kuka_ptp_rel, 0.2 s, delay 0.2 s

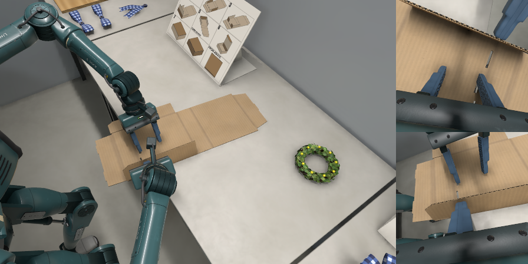R joints 59 55 -68 111 -81 55 -39, 430 -99 893, 7 70 -71, 99 -10 0, 0. L joints 97 23 -113 92 -72 47 -27, 472 -10 868, 2 -42 -91, -100 -3 0, 60. Torso joints 355. Base. Camera 338 -531 1616, 31 51 -80, 86 -52 1

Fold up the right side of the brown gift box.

R: PTP_REL {A1 1.57, A2 -1.97, A3 -1.27, A4 -0.34, A5 -2.71, A6 2.21, A7 3.36}
R: GRIP(0.1)
L: GRIP(60.4)
